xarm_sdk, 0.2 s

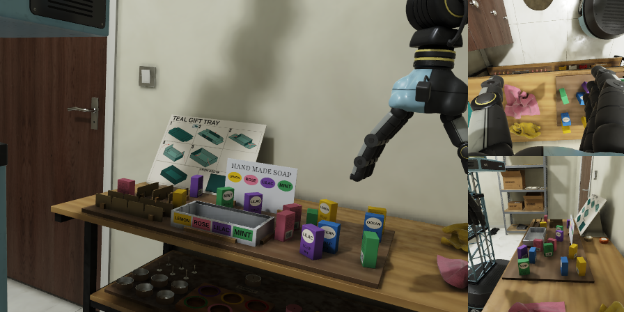R 398 -627 1040, 0 0 -100, 0 100 0, 152, tips 0 -92 176, 30 90 178, 0 90 178, -30 90 178. Base. Camera -335 -731 1155, 83 53 -15, 55 -83 8
arm.set_servo_cartesian([397.7, -627.1, 1039.8, 180.0, 0.0, -180.0])
arm.set_gripper_position(850)
arm.move_thumb(0.0, -92.4, 176.0)
arm.move_index(30.3, 90.1, 178.2)
arm.move_middle(0.0, 90.1, 178.2)
arm.move_ring(-30.3, 90.2, 178.2)
base.move(0.0, 0.0, 0.0)

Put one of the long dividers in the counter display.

arm.set_servo_cartesian([400.6, -608.7, 1039.6, 180.0, 0.0, -180.5])
arm.move_thumb(0.0, -88.3, 176.1)
arm.move_index(30.3, 86.1, 178.2)
arm.move_middle(0.0, 86.1, 178.2)
arm.move_ring(-30.3, 86.1, 178.2)
base.move(0.1, 0.0, 0.0)
